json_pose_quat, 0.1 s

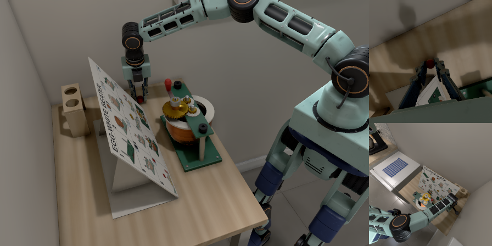R 316 -613 38, -8 -16 -98, -88 47 0, 24. Base. Camera 774 192 758, -47 -55 -69, -76 65 0
{"arm": {"position": [0.316, -0.613, 0.038], "rotation": [0.075, 0.511, -0.855, 0.047], "gripper": 0.024}, "base": [0.000, 0.000, 0.000]}

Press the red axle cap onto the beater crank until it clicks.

{"arm": {"position": [0.308, -0.600, 0.070], "rotation": [0.075, 0.511, -0.855, 0.046], "gripper": 0.000}}
